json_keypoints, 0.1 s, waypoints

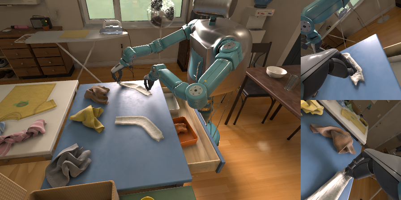R 681 -85 161, -2 0 -100, 100 -7 -2, 0, tips 13 42 124, 22 47 125, 4 50 126. L 470 50 162, 2 -2 -100, -47 88 -3, 0, tips 13 -47 123, 22 -46 124, 4 -46 125. Base. Camera 608 936 785, -13 -77 -63, -99 16 1
{"right": {"points": [682.8, -85.3, 280.9, 671.0, -84.5, 161.0, 690.9, -85.9, 160.7], "thumb": [12.9, 41.6, 124.3], "index": [21.5, 47.0, 124.6], "middle": [4.3, 49.6, 126.5]}, "left": {"points": [468.5, 52.6, 281.6, 465.6, 58.6, 161.4, 475.0, 41.0, 162.0], "thumb": [13.5, -47.5, 122.9], "index": [21.8, -46.3, 124.3], "middle": [4.5, -46.1, 124.7]}, "base": [0.0, 0.0, 0.000]}

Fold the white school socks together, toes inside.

{"right": {"points": [682.0, -85.5, 288.1, 670.0, -84.9, 168.3, 689.9, -86.3, 167.9], "thumb": [20.2, 81.1, 101.7], "index": [17.3, 22.6, 110.5], "middle": [5.1, 33.9, 117.6]}, "left": {"points": [470.1, 51.0, 288.5, 466.9, 57.3, 168.3, 476.4, 39.7, 168.8], "thumb": [17.3, -65.6, 114.7], "index": [19.6, -36.0, 118.9], "middle": [4.3, -43.5, 121.7]}, "base": [-0.2, 0.3, 0.000]}
